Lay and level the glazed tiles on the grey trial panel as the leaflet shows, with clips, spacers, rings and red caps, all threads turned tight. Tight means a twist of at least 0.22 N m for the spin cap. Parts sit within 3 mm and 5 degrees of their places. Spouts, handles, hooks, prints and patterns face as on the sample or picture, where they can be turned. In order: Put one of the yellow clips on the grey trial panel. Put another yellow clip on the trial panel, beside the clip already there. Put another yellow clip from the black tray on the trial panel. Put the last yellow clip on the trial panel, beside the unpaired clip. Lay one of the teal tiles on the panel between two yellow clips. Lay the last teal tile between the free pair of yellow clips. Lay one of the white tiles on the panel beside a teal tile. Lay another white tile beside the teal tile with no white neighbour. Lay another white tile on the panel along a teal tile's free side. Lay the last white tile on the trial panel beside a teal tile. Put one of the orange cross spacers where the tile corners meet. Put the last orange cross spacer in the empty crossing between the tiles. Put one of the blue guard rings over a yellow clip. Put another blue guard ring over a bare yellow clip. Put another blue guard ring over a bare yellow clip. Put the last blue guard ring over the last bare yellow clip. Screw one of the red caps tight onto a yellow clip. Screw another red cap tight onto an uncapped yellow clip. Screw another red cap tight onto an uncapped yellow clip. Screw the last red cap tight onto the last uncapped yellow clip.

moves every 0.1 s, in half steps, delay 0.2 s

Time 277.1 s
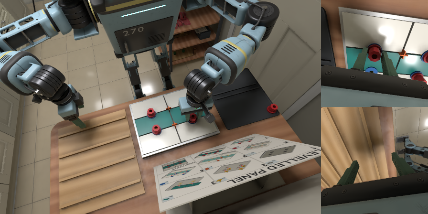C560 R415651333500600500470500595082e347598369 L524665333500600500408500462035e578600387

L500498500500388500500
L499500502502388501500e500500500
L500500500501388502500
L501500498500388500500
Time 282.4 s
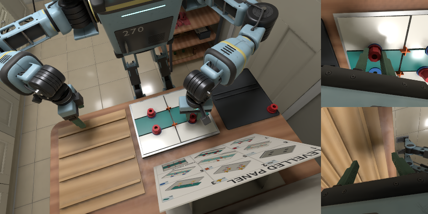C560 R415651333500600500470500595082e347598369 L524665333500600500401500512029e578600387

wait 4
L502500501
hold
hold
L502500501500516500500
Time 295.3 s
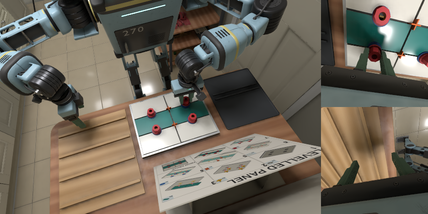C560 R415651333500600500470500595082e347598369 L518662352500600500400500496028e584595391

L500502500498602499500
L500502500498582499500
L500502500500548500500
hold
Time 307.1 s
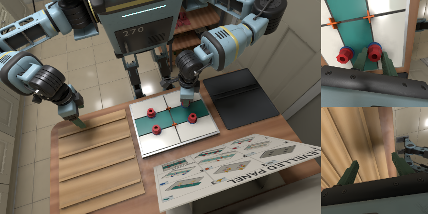C560 R415651333500600500470500595082e347598369 L519663352501600500510500600035e584595391

hold
L500500500500520500500
L500500500500552500500
L500500500500582500500e500498500
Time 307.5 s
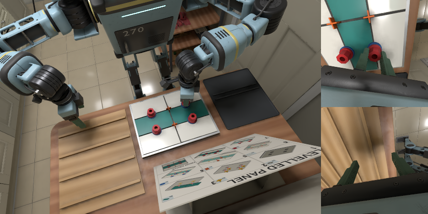C560 R415651333500600500470500595082e347598369 L519663352501600500515500599028e584595391

L500500500500604500500
L500500500500618500500
L500500500501620498500e500496500
L500500500501620498500
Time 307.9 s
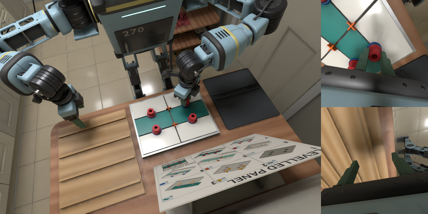C560 R415651333500600500470500595082e347598369 L519663352500600500576500564028e584596391

L500500500501620498500
L500500500500620500500e500498500
L502500501498622499500
L502500501499622498500
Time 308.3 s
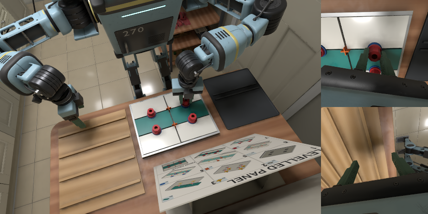C560 R415651333500600500470500595082e347598369 L518663352500600500598500482028e584596391

L500500500499620498500e498498499
L501500498501620498500
L502500499499620498500e498496499
L502500499499620498500
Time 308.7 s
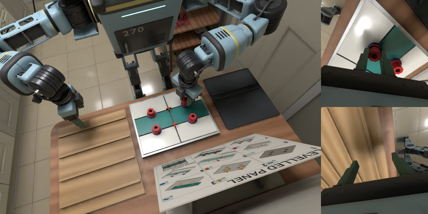C560 R415651333500600500470500595082e347598369 L518664352500600500547500412028e584596391

L502500499498620499500
L501500498498620499500e500496500
L501500498498620499500
L501500498499620498500
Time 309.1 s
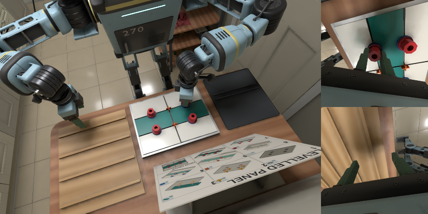C560 R415651333500600500470500595082e347598369 L519664352500600500462500408028e584596391

L501500498498620499500e500496500
L501500498498620499500
L501500498498620499500
L501500498498622499500e500498500
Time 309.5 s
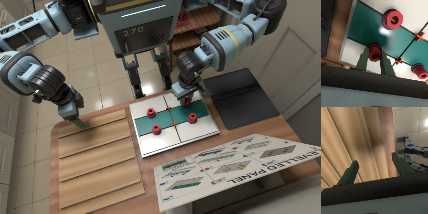C560 R415651333500600500470500595082e347598369 L519664352500600501408500460028e583595391

L501500498498620499500
L500500500498612499500
L500500500498598499500e500498500
L501500498500570500500
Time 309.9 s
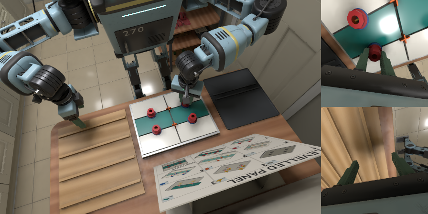C560 R415651333500600500470500595082e347598369 L519664352500600500416500554028e584596391

L501500498500534500500
hold
hold
L500500500498500499510
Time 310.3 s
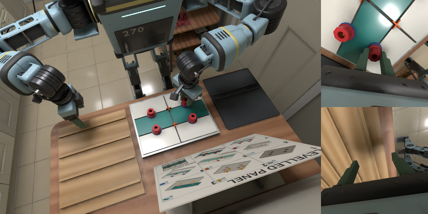C560 R415651333500600500470500595082e347598369 L519664352500600500437500578028e584595391

L500500500498500499507
hold
L500500500
L500500500500494500500
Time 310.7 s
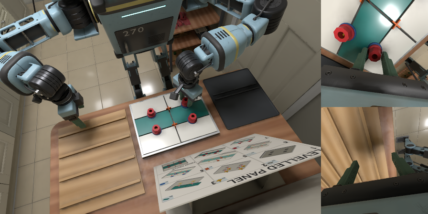C560 R415651333500600500470500595082e347598369 L519664352500600499437501578035e584595391

L500500500502466501500
L500500500502432501500
L500500500500404500500e500496500
L500500500499388502500
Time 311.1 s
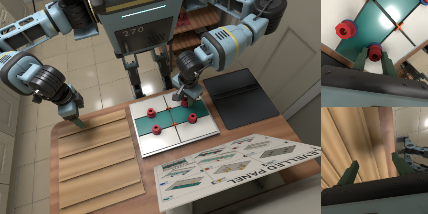C560 R415651333500600500470500595082e347598369 L519664352500600500420500560035e584596391

L498500499499382502500
L500500500500380500500e498498499
L500500500500380500500
L500500500499380502500e500496500
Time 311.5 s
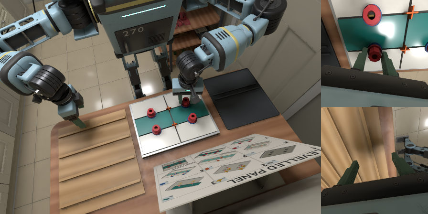C560 R415651333500600500470500595082e347598369 L519664352500600500402500479035e584596391

L500502500501380502500
L500498500502380501500
L500498500500380500500e498498499
L500500500500380500500
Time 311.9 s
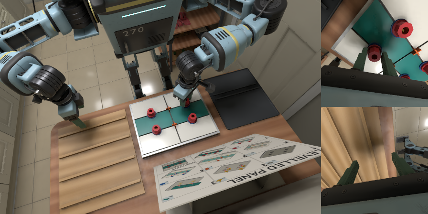C560 R415651333500600500470500595082e347598369 L519664352500600500455500411035e584596391

L500500500499380502500e500498500
L500502500499380502500
L500500500499380502500
L500498500501380502500e500498500
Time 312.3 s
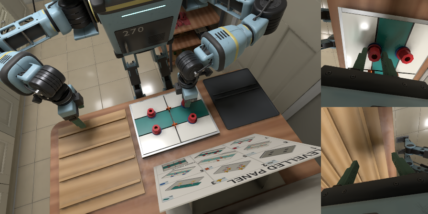C560 R415651333500600500470500595082e347598369 L519664352500600499540499408035e584596391

L500500500502380501500
L500500500502380501500
L500500500499380502500e498500499
L500500500499380502500
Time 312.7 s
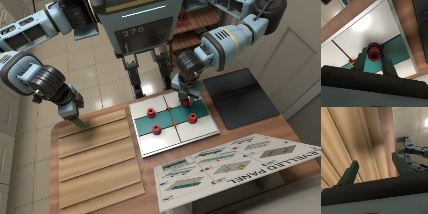C560 R415651333500600500470500595082e347598369 L519664352500600500596500473035e584596391

L500500500500380500500
L500500500502380501500e500500500
L500500500499382502500
L500500500499382502500e500498500
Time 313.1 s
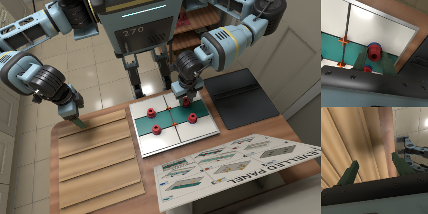C560 R415651333500600500470500595082e347598369 L519664352501600500582500558035e584596391

L500502500499396502500
L500500500500414500500
L500500500500450500500
L500500500500480500500
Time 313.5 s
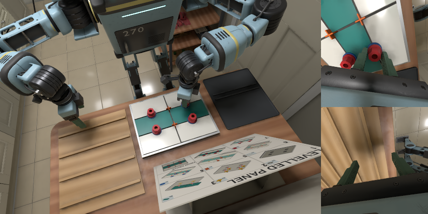C560 R415651333500600500470500595082e347598369 L519664352500600500519500598035e584596391

hold
hold
L500500500500502500465
hold
hold
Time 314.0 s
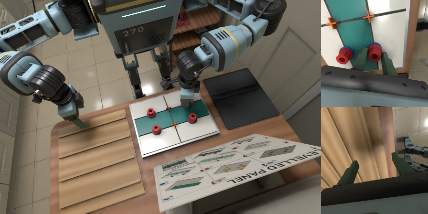C560 R415651333500600500470500595082e347598369 L519664352501600500510500599035e584597391

hold
L500500500500506500500
L500500500500534500500e500494500
L500500500500568500500
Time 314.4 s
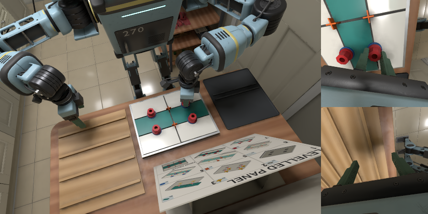C560 R415651333500600500470500595082e347598369 L519664352501600500511500599028e584597391

L500500500500596500500
L500500500501612498500e498498499
L500500500501618498500
L500500500501620498500
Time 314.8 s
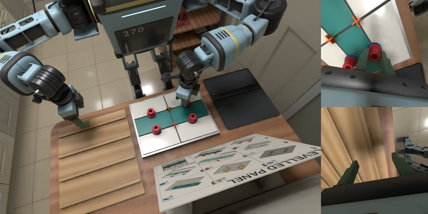C560 R415651333500600500470500595082e347598369 L519664352500600500561500579028e584596391

L500500500500620500500e500498500
L502500501498620499500
L502500501499620498500
L500502500499620498500e497496497
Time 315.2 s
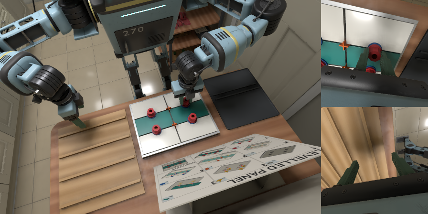C560 R415651333500600500470500595082e347598369 L518664352500600500600500503028e584596392

L500502500501620498500
L501500498499620498500
L502500499499620498500e498498499
L502502499499620498500
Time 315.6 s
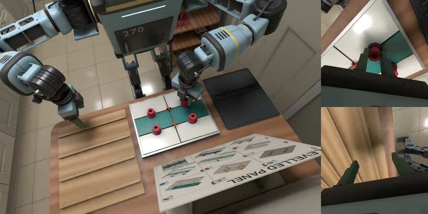C560 R415651333500600500470500595082e347598369 L518664352500600500574500432028e584596391

L502502499499620498500e500496500
L501502498498622499500
L501502498498622499500e500496500
L501502498498620499500
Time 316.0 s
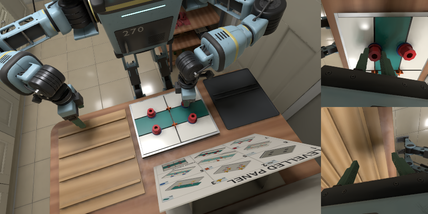C560 R415651333500600500470500595082e347598369 L518664352500600500483500402028e584596391

L501502498498620499500
L501502498498620499500e500498500
L501500498498618499500
L501500498498620499500
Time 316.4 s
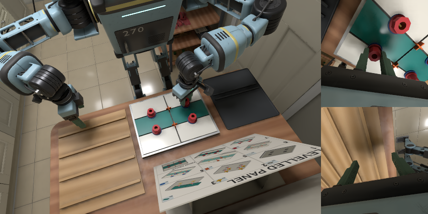C560 R415651333500600500470500595082e347598369 L519664352500600501413501451028e583596391

L501502498498622499500e500498500
L501502498498618499500
L501500498498604499500
L501500498498586499500
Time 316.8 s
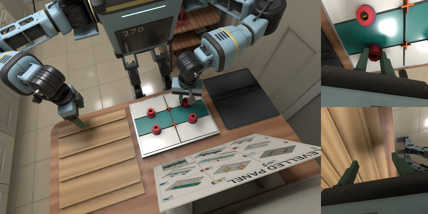C560 R415651333500600500470500595082e347598369 L519665352500600500407500537028e583596391

L500500500500550500500e500496500
L500500500500520500500
hold
hold
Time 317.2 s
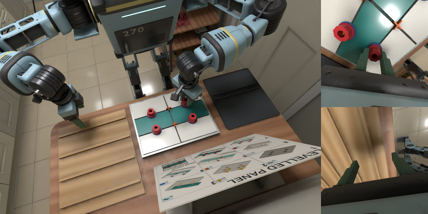C560 R415651333500600500470500595082e347598369 L519665352500600500437500578028e584595391

L501500498500498500510
L501500498500498500507
hold
hold
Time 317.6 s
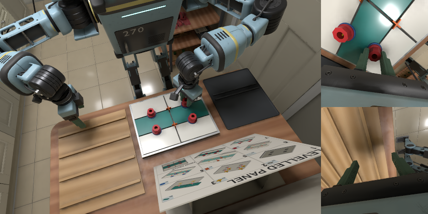C560 R415651333500600500470500595082e347598369 L519665352500600500437500578036e583595391

L499500502500496500500
L499500502500468500500
L500500500500436500500
L500502500499412502500e498498499
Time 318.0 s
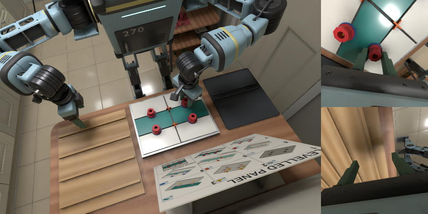C560 R415651333500600500470500595082e347598369 L519665352500600500434500575035e583595391

L500500500499396502500
L500500500500390500500
L500500500500388500500
L500500500500388500500e500498500
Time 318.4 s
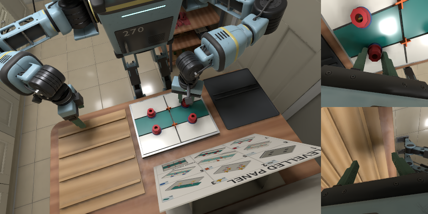C560 R415651333500600500470500595082e347598369 L519665352500600500400500507035e584596391

L500500500499388502500
L498500499499388502500e500498500
L500500500502388501500
L500500500502388501500
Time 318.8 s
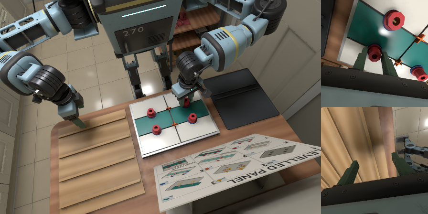C560 R415651333500600500470500595082e347598369 L519665352500600499427500431035e584596391

L500500500500390500500e500498500
L500500500500388500500
L500500500499388502500
L500500500499388502500e500500500
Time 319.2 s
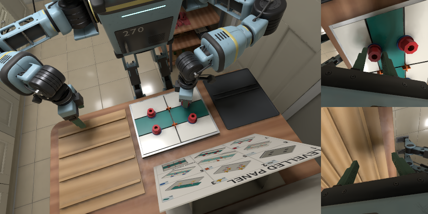C560 R415651333500600500470500595082e347598369 L519665352501600500501500400035e583596391

L500500500499388502500
L500500500502388501500
L500500500502388501500e500498500
L500500500499388502500
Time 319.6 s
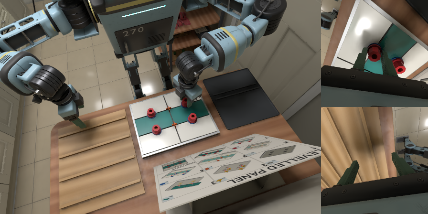C560 R415651333500600500470500595082e347598369 L519665352500600499567499426035e584596391

L500500500499390502500
L500500500502390501500e500500500
L500500500502390501500
L500500500500402500500
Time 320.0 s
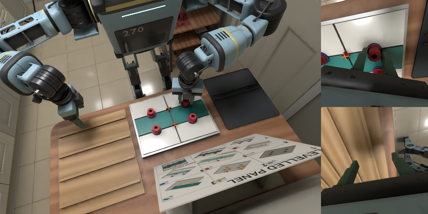C560 R415651333500600500470500595082e347598369 L519665352500600500600500509035e584597391

L500500500500420500500e502500501
L500500500500452500500
hold
hold
